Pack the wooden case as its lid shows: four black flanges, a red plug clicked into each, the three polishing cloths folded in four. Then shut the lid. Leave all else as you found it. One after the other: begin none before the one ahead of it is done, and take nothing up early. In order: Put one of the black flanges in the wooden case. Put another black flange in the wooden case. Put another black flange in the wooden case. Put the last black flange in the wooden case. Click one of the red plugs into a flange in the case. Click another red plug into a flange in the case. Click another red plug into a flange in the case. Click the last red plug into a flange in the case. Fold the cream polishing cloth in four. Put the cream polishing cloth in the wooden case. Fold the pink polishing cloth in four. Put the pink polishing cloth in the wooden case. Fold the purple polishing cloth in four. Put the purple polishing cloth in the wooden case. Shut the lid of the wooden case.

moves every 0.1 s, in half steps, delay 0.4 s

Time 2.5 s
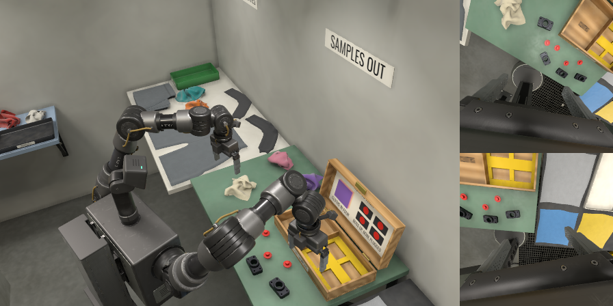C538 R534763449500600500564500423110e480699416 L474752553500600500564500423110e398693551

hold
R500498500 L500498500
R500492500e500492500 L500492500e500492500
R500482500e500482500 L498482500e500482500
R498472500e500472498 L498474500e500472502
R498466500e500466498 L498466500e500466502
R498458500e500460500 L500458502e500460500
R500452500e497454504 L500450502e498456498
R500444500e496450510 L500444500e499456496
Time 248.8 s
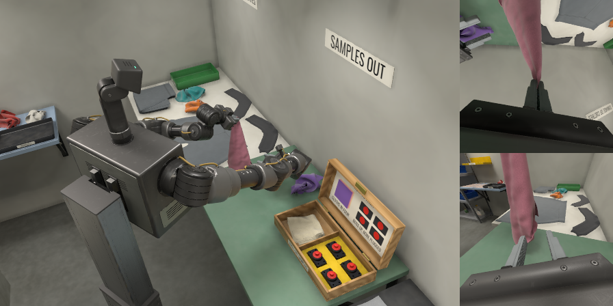C538 R508804626437527573572485568040e510745535 L485756638550558564447461576002e396751621

hold
R498502502
hold
hold
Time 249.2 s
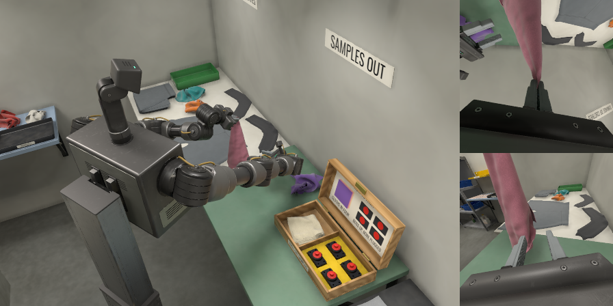C538 R506803631434524571572492569040e503750538 L485756637551558564448461576002e396751621

hold
hold
hold
hold
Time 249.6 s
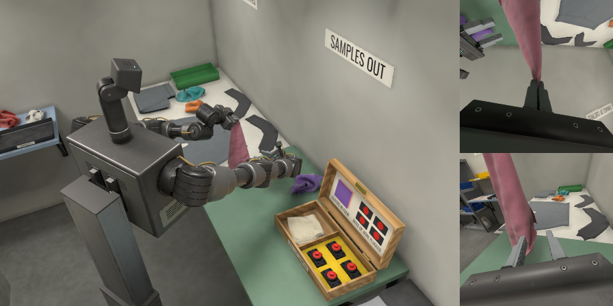C538 R506804631435524572572492568040e502751538 L485756638551558564447461576002e396751621

hold
hold
hold
hold
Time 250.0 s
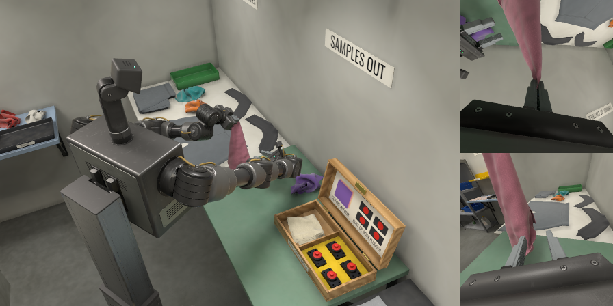C538 R506804631435523572573492568040e502751538 L485756637551558564447461576002e396751621

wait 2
R498498500500500502500e516498488 L498496498
R498494498e535496475 L499494494
R499488496500500502500 L500488490502502500500
R497482493501500504500 L498482486504504503500
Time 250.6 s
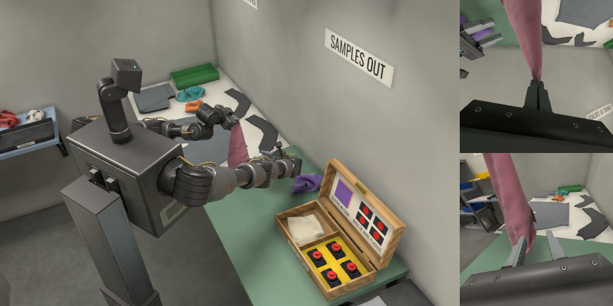C538 R506804631435523572573493568040e502751538 L485756637551558564447461576002e396751621

R493476491501500506500 L497474481505506505500e509458522
R491470490501500506497 L495470479505506505500e511452522
R494468489501500506500 L494468477505506505500e509454520
R494470489501500506500 L494470475505504507500e507460517
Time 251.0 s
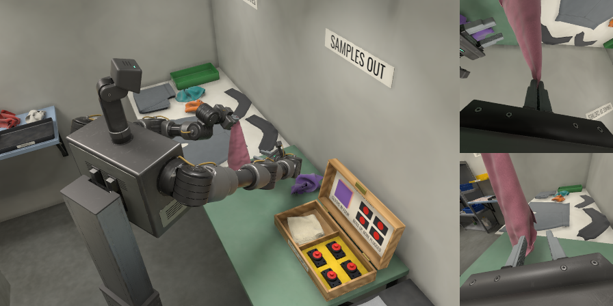C538 R505802631434523572573494568040e510749532 L485754636551557564448461576002e396748623

R493474491 L495472479505504507500
R495478493501498504500 L499478484505504505500
R497486495 L500484488
R496492497500500502500 L499492494
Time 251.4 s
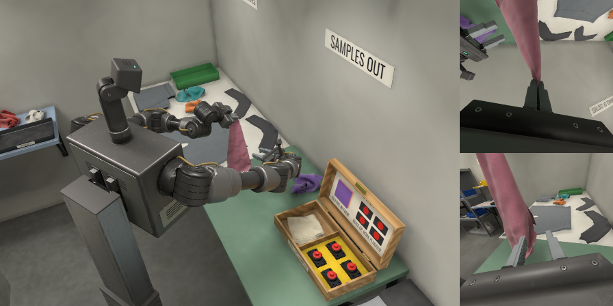C538 R504797629434519572573497568037e519747525 L484748632552556565453455576002e398738628

L498496498500502500500
hold
hold
hold
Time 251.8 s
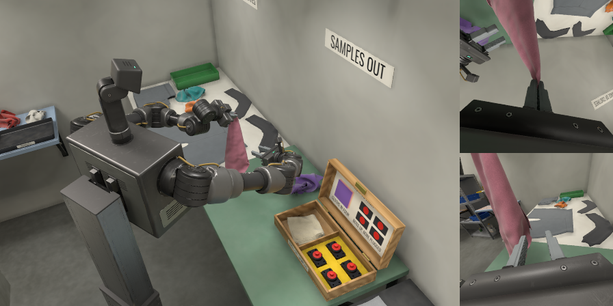C538 R503793627433517572573498568037e522745522 L484744628551556565456452576002e399734629

hold
hold
hold
hold
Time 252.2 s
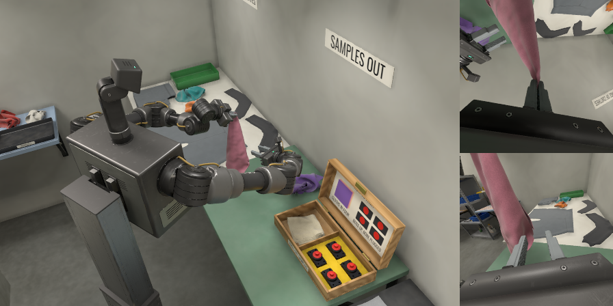C538 R503792627433517572573498568037e522745522 L484744628552556565457452576002e399735629

hold
hold
hold
hold
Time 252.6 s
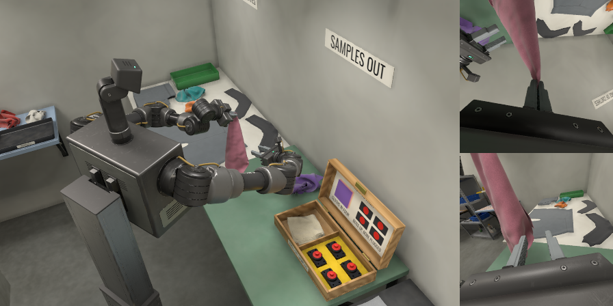C538 R503792627433517572573498568037e522745522 L484744628552556565457452576002e399735629

hold
hold
hold
hold
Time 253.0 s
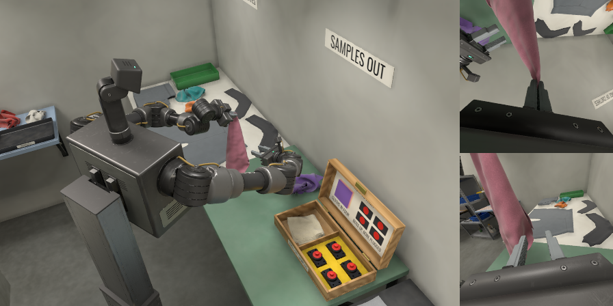C538 R503793627433517572573498568037e522745522 L484744628552556565457452576002e399735629

hold
hold
hold
hold
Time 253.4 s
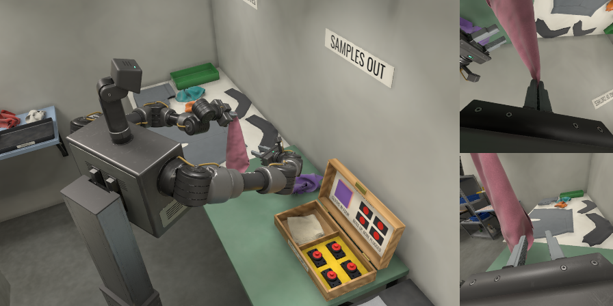C538 R503792627433517572573498568037e522745522 L484744628552556565457452576002e399735629

hold
hold
hold
hold
